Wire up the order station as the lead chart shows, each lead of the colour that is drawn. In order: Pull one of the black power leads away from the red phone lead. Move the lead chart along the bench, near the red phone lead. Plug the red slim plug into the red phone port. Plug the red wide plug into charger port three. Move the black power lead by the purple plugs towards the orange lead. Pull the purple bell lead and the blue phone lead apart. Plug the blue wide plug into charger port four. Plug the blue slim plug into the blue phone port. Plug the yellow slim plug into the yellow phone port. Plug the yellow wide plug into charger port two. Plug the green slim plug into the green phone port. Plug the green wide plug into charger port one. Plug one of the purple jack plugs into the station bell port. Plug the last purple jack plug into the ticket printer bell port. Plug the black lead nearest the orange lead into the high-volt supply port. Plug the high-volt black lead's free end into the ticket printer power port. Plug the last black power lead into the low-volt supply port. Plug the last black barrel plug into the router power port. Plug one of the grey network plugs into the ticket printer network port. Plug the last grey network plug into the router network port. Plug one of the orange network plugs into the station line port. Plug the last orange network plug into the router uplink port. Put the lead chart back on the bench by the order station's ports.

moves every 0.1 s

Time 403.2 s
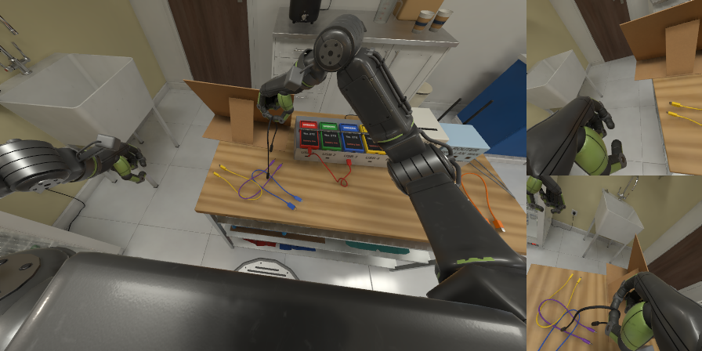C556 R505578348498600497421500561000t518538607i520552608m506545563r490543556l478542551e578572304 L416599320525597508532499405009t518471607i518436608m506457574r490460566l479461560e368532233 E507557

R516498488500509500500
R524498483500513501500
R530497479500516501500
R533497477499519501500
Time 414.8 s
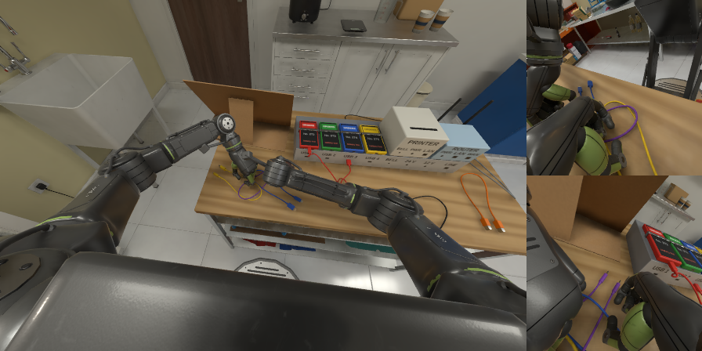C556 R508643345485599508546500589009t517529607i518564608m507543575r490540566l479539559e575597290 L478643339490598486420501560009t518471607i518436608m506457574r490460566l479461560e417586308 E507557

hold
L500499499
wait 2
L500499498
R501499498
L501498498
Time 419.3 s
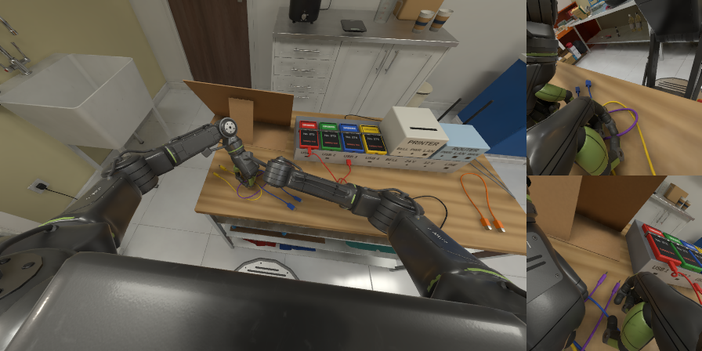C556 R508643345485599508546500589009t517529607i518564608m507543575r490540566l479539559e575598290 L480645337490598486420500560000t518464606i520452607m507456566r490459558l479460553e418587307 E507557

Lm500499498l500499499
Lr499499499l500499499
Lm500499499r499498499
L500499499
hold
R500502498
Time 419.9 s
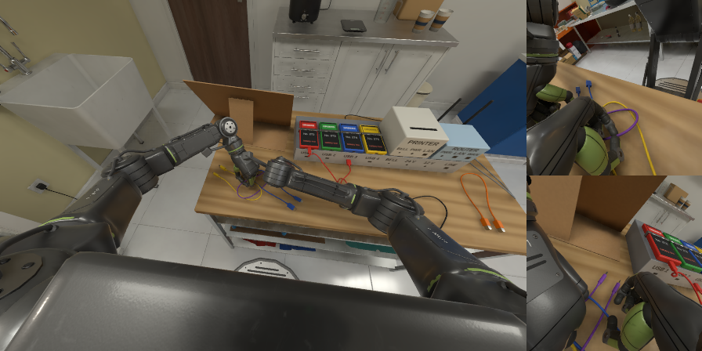C556 R508643345485599508546500589009t517529607i518564608m507543575r490540566l479539559e575598289 L480645337490598486420500560000t518464606i520452608m507455564r490457557l478459552e418587307 E507557

R499509497
R499513497
R500513498
R500511499e500501499
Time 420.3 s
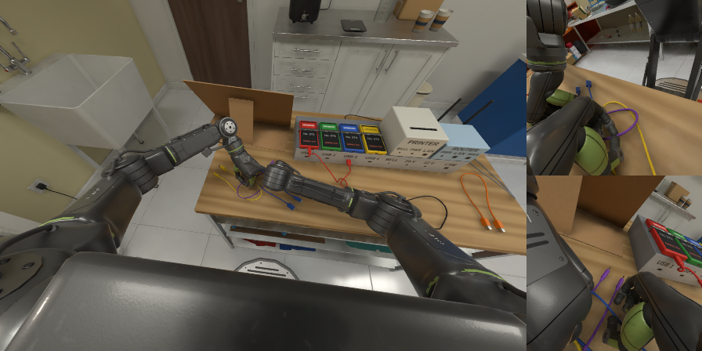C556 R508648344485599508546500589009t517529607i518564608m507543575r490540566l479539559e575599288 L480645337490598486420500560000t518464606i520452608m507455564r490457557l478459552e418587307 E507557

R500509499
R500506499
hold
hold
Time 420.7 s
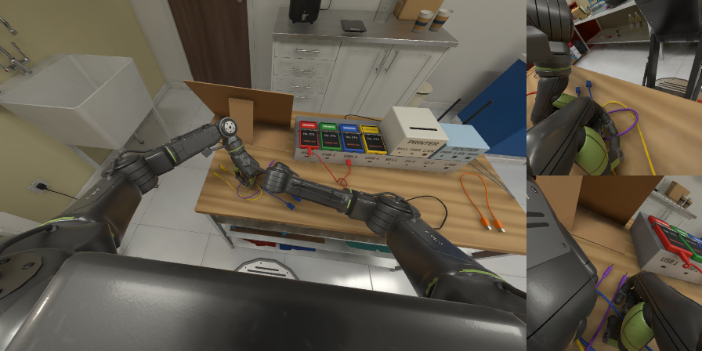C556 R508650344485598508546500589009t517530606i518564607m507543575r490540566l479539559e574600288 L480645337490598486420500560000t518464606i520452608m507455564r490457557l478459552e418587307 E507557

hold
hold
Rt500505500i500495500
hold
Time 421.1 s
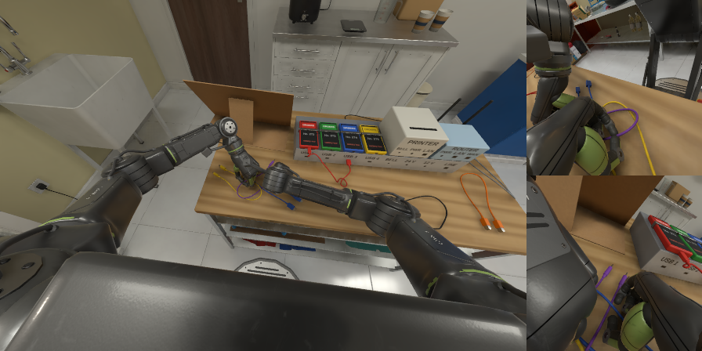C556 R508650344485598508546500589008t517530606i518563607m507543575r490540566l479539559e574600288 L480645337490598486420500560000t518464606i520452608m507455564r490457557l478459552e418587307 E507557

hold
Ri500496501
Ri500496501
Rt500497501i500496501
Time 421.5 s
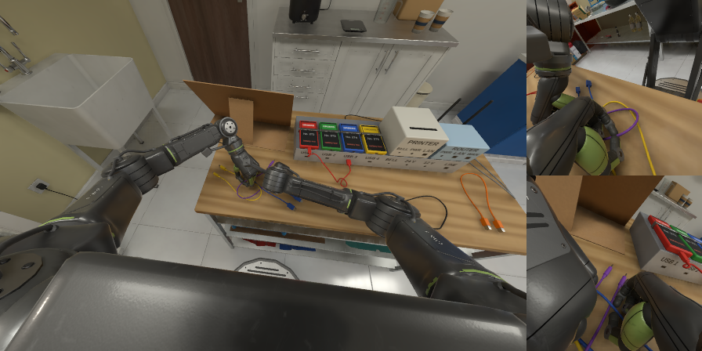C556 R508650345485598508546500589001t517535606i518558608m507543575r490540566l479539559e574600288 L480645337490598486420500560000t518464606i520452608m507455564r490457557l478459552e418587307 E507557

Ri500495500
Ri500495500
Ri500495500
Ri500496500
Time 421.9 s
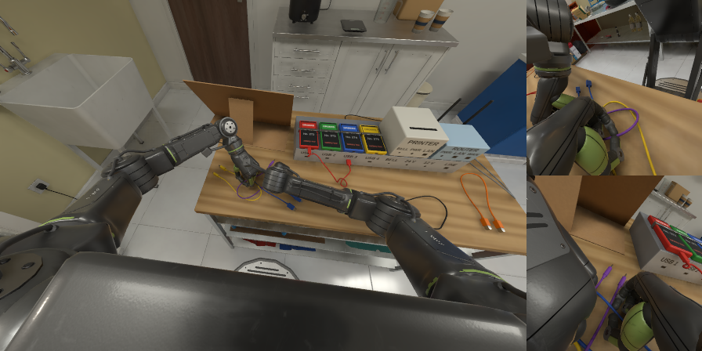C556 R508650345485598508546500589000t517533606i519553608m507543575r490540566l479539559e574600288 L480645337490598486420500560000t518464606i520452608m507455564r490457557l478459552e418587307 E507557

Ri500496499
Ri500498500
Rt501503499i501497498m500500499
Rt501507498i501494497m500500497r500500497l501501498
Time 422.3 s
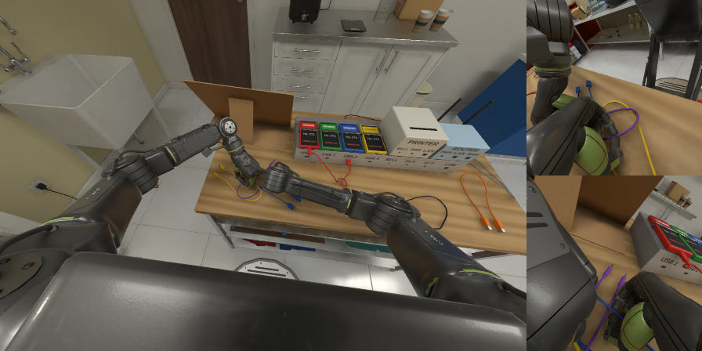C556 R508650344485598508546500589000t517533606i519550607m507543575r490540566l479539559e574600288 L480645337490598486420500560000t518464606i520452608m507455564r490457557l478459552e418587307 E507557

Rt501510496i502492495
Ri502492495m500500497r500500497l501500497
Rt501509497i502492495m500500497r500500497l500500498
Rm500500497r500500497l500500498
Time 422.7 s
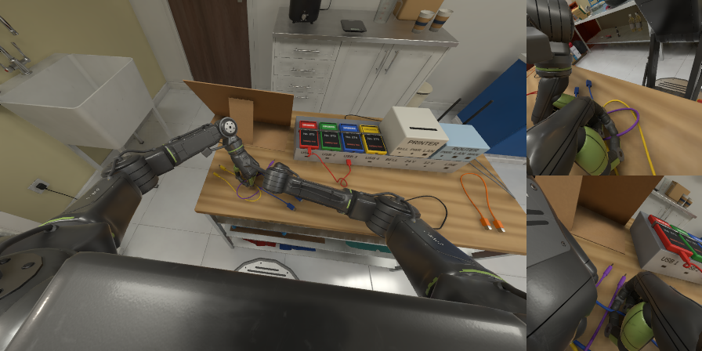C556 R508651344485598508546500589000t518536605i520549606m507543571r490540562l479540556e574600288 L480645337490598486420500560000t518464606i520452608m507455564r490457557l478459552e418587307 E507557

Rm500500497r500500497l500500498
Rm500500497r500500497l500501498
Ri502491495m500500497l500501498
Rm500500497r500501498l500501498
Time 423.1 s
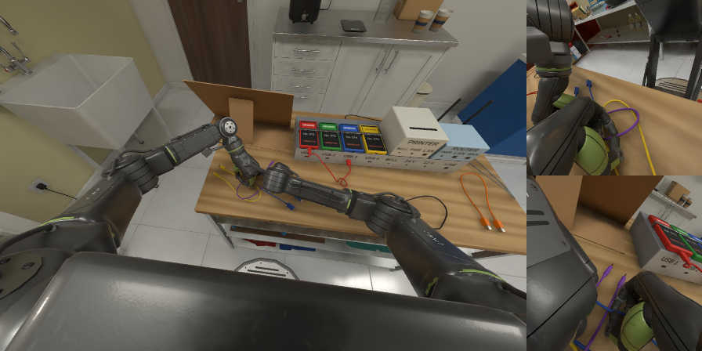C556 R508651344485598508546500589000t518536605i520549607m507543567r490540559l479540553e574600288 L480645337490598486420500560000t518464606i520452608m507455564r490457557l478459552e418587307 E507557

Rm500500497l500501498
Rt501509496r499501498
Rm500501498l500501499
Rr499501499
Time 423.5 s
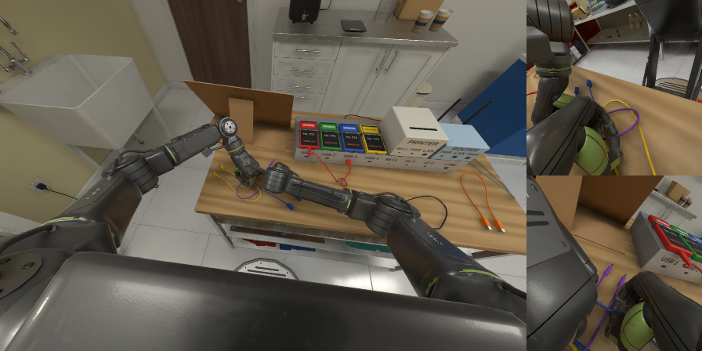C556 R508651344485598508546500589000t518536605i520549607m507544564r490541557l478542551e574600288 L480645337490598486420500560000t518464606i520452608m507455564r490457557l478459552e418587307 E507557

Rr500502499
hold
R501500499
R501497499
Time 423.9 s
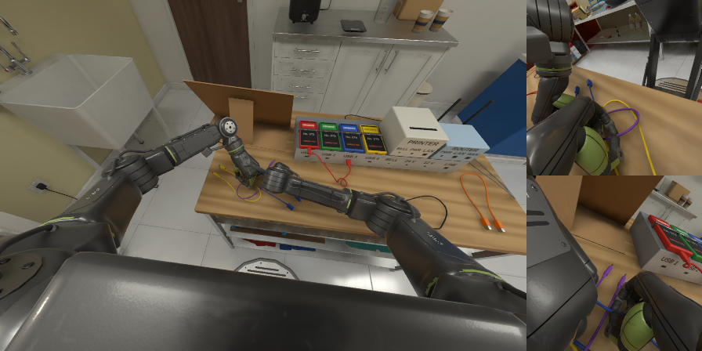C556 R508651344485598508546500589000t518536605i520549607m507545563r490543556l478542551e574600288 L480645337490598486420500560000t518464606i520452608m507455564r490457557l478459552e418587307 E507557

R501494499
R501492499t501510496
R501491499t500507497i501494496
R500490499t500504499i501496498
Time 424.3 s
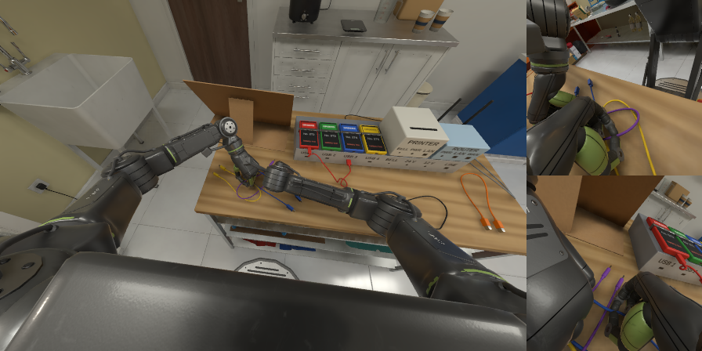C556 R508648344485599508546500589000t518536606i520549607m507544563r490543556l478542551e575599288 L480645337490598486420500560000t518464606i520452608m507455564r490457557l478459552e418587307 E507557

R500489499
R500488499i500495497
R501488499
R501492499r500500501
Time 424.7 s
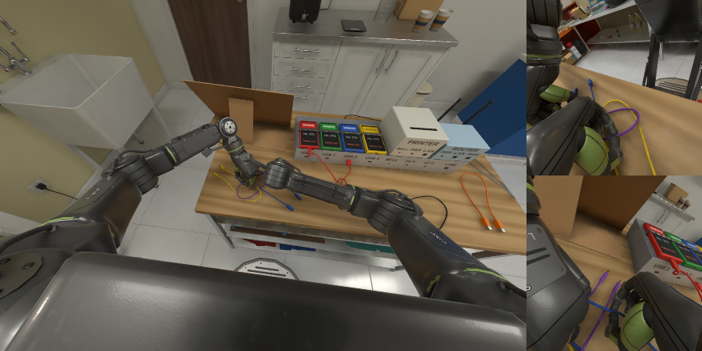C556 R508643344485598508546500589000t517535606i520549608m507544563r490543556l478542551e575598289 L480645337490598486420500560000t518464606i520452608m507455564r490457557l478459552e418587307 E507557

hold
Rm500500501
hold
R501497499t501505498
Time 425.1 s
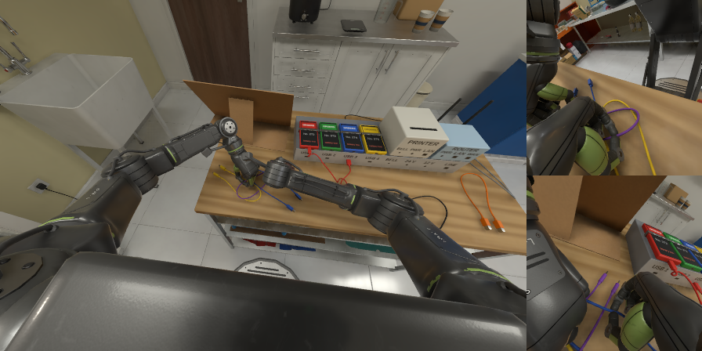C556 R508643344485599508546500589000t517535606i520549608m507544564r490543557l478542551e575598289 L480645337490598486420500560000t518464606i520452608m507455564r490457557l478459552e418587307 E507557

R503489498t501506498m500500499r500500499
R505481498i501494496
R506477499e507490506
R507476499e508488507
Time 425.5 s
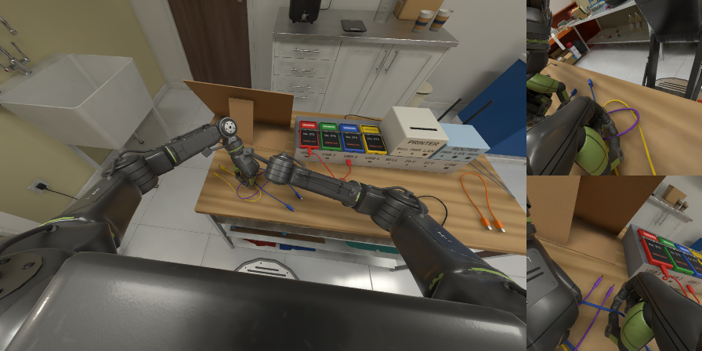C556 R510636344485598508546500589000t517536606i520549608m507544563r490543556l478542551e577595291 L480645337490598486420500560000t518464606i520452608m507455564r490457557l478459552e418587307 E507557

R507475498
R507475497m500501500
R509475496
R510475496
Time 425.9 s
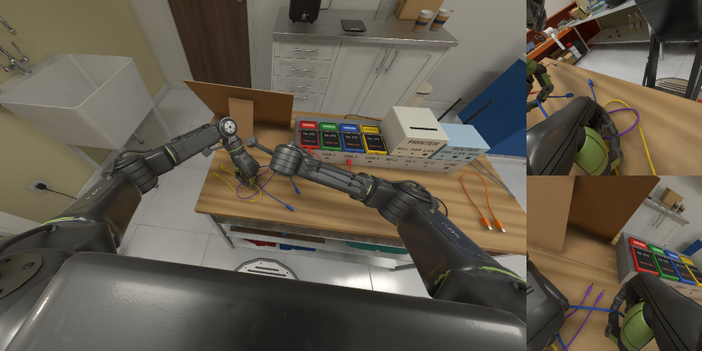C556 R513626343485598508546500589000t517536606i520549608m507545563r490543556l478542551e580591292 L480645337490598486420500560000t518464606i520452608m507455564r490457557l478459552e418587307 E507557

R511475495
R512475494500499500500
R513475494e511488502
R512476494e510487503
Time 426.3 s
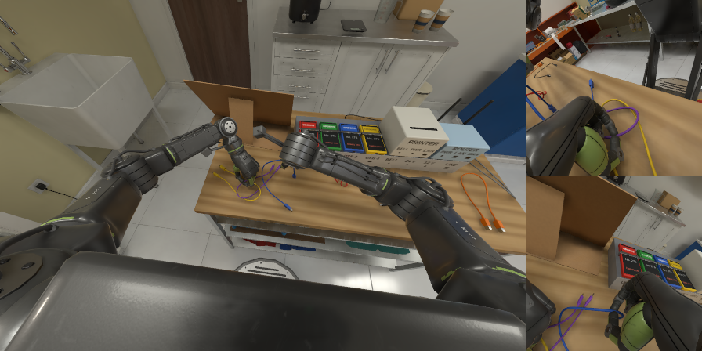C556 R518615341485598508545500589000t517536606i520549608m507545563r490543556l478542551e584587293 L480645337490598486420500560000t518464606i520452608m507455564r490457557l478459552e418587307 E507557

R512476494
R512476493
R513475494
R512476494e512482503
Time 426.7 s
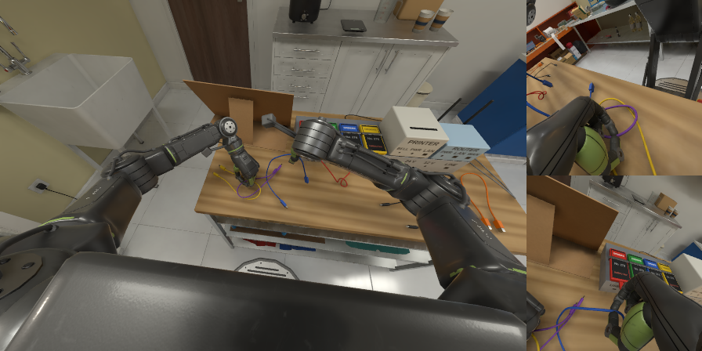C556 R523605339485598508545500589000t518536606i520549608m507545563r490543556l478542551e589583294 L480645337490598486420500560000t518464606i520452608m507455564r490457557l478459552e418587307 E507557

R510480494e513477504
R508484496e511479503
R504491497e506488502
R501497498
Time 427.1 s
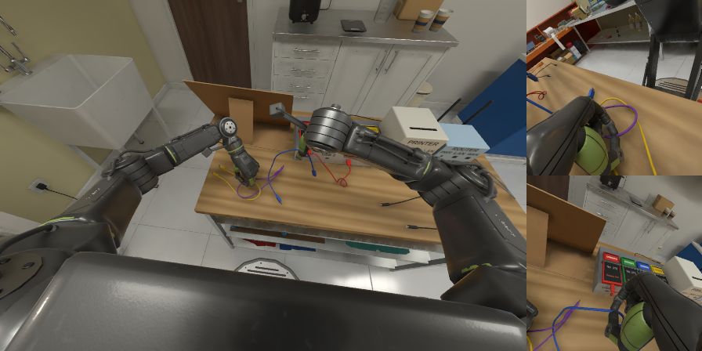C556 R526599337485598508546500589000t517536606i520549608m507545563r490543556l478542551e593575295 L480645337490598486420500560000t518464606i520452608m507455564r490457557l478459552e418587307 E507557

hold
hold
hold
hold
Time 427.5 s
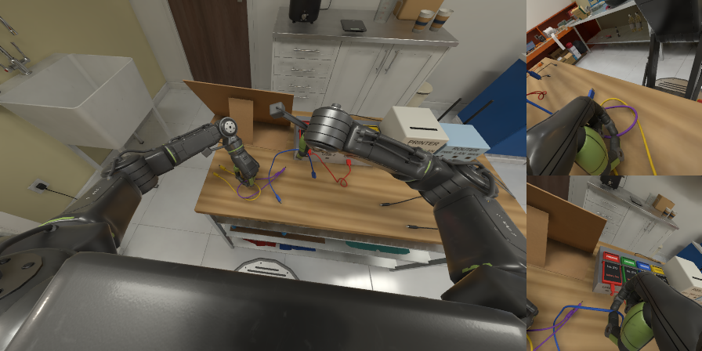C556 R526599337485599508546500589000t518536606i520549608m507545563r490543556l478542551e593575295 L480645337490598486420500560000t518464606i520452608m507455564r490457557l478459552e418587307 E507557

hold
hold
hold
hold
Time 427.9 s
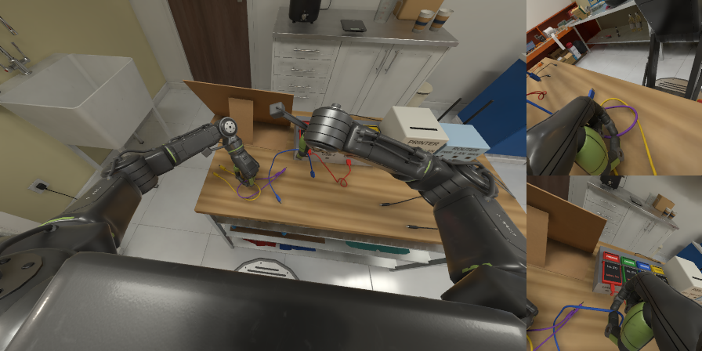C556 R526599337485599508546500589000t517536606i520549608m507545563r490543556l478542551e593575295 L480645337490598486420500560000t518464606i520452608m507455564r490457557l478459552e418587307 E507557

hold
hold
hold
hold
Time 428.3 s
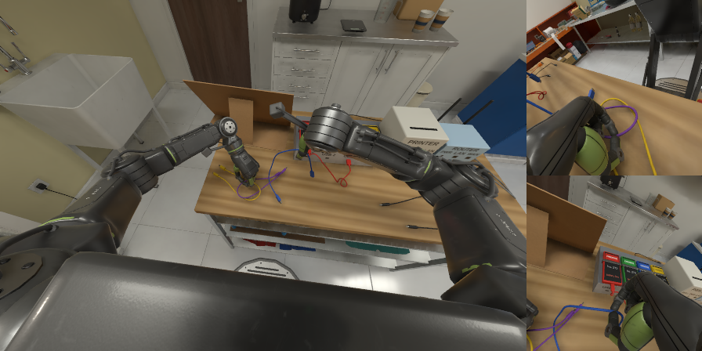C556 R526599337485599508546500589000t517536606i520549608m507545563r490543556l478542551e593575295 L480645337490598486420500560000t518464606i520452608m507455564r490457557l478459552e418587307 E507557

hold
R506492498e508490499
R512485496e516479498
R516481495e517475497
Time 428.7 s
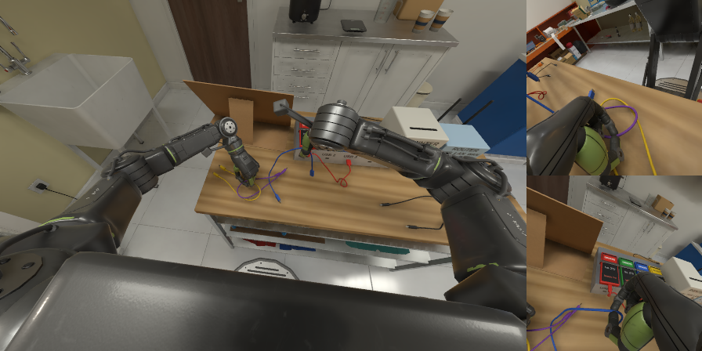C556 R529596337485598508546500589000t518536606i520549608m507545563r490543556l478542551e596570295 L480645337490598486420500560000t518464606i520452608m507455564r490457557l478459552e418587307 E507557

R517481495e518475495
R516481495e519475493
R516480495e517474492
R515479495e517474491
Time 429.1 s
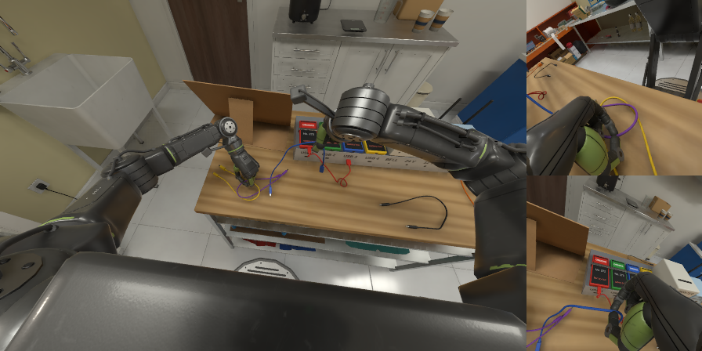C556 R536588335485598508546500589000t518536606i520549608m507545563r490543556l478542551e604559292 L480645337490598486420500560000t518464606i520452608m507455564r490457557l478459552e418587307 E507557

R514479494e514475491
R513478493e512479491
R512476493e511480491
R511475492e510478490 Le501496503
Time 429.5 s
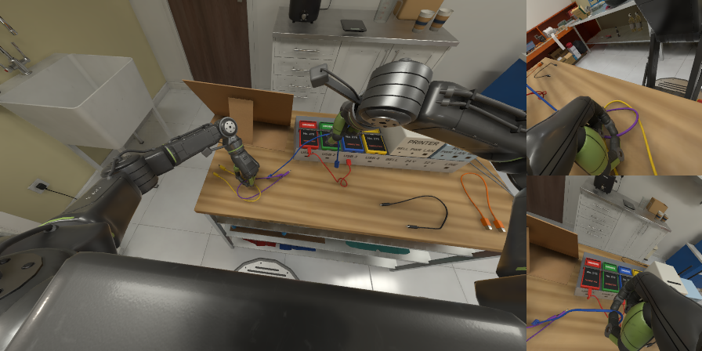C556 R542578333484598508546500589000t518536606i520549608m507545563r490543556l478542551e609549288 L480645337490598486420500560000t518464606i520452608m507455564r490457557l478459552e418587307 E507557

R510475492e508480491
R509475492e509480490
R509476492e508479489
R509475491e507481489
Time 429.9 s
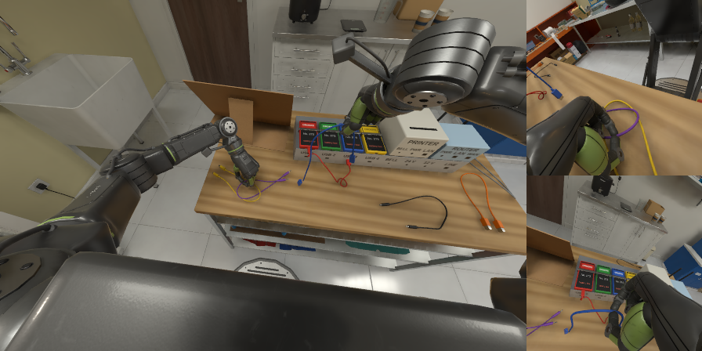C556 R546568330484598508546500589000t518536606i520549608m507545563r490543556l478542551e613540283 L480645337490598486420500560000t518464606i520452608m507455564r490457557l478459552e417586308 E507557

R509476491e507482488
R508478493e506481488
R507482494
R503489496
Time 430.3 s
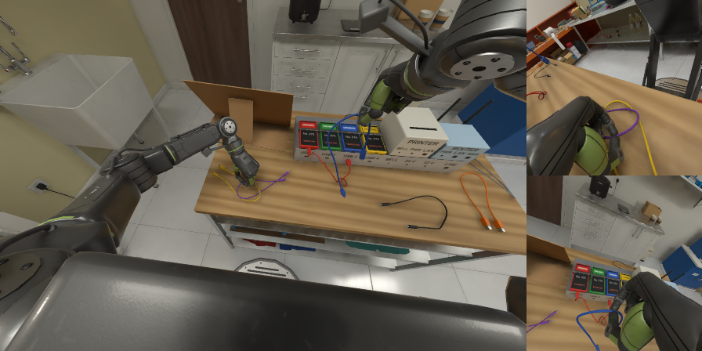C556 R550559327484598508546500589000t518536606i520549608m507545563r490543556l478542551e616533279 L480645337490598486420500560000t518464606i520452608m507455564r490457557l478459552e417586308 E507557

hold
hold
hold
R500499499
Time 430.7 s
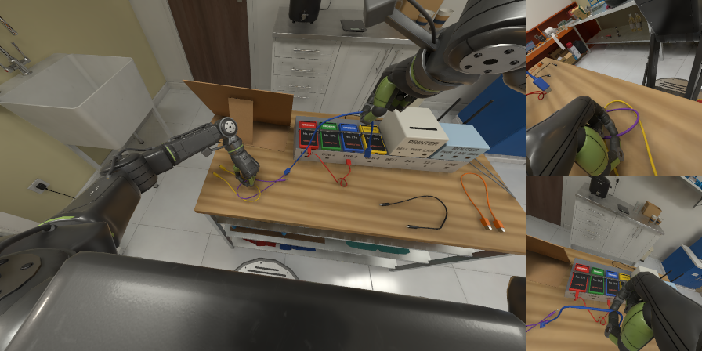C556 R550559327484598508546500589000t518536606i520549608m507545563r490543556l478542551e616532278 L480645337490598486420500560000t518464606i520452608m507455564r490457557l478459552e417586308 E507557

hold
hold
hold
hold
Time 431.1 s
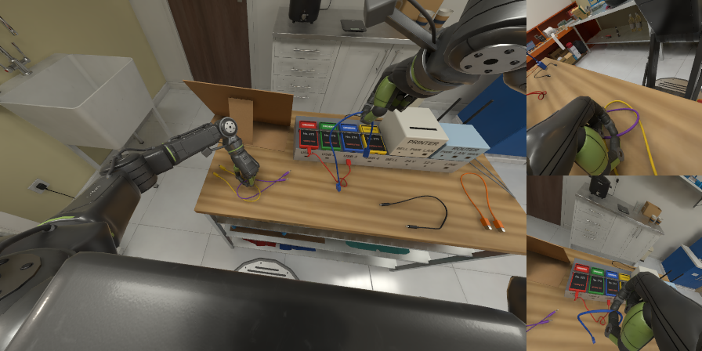C556 R550559327484598508546500589000t518536606i520549608m507545563r490543556l478542551e616532278 L480645337490598486420500560000t518464606i520452608m507455564r490457557l478459552e417586308 E507557

hold
hold
hold
hold
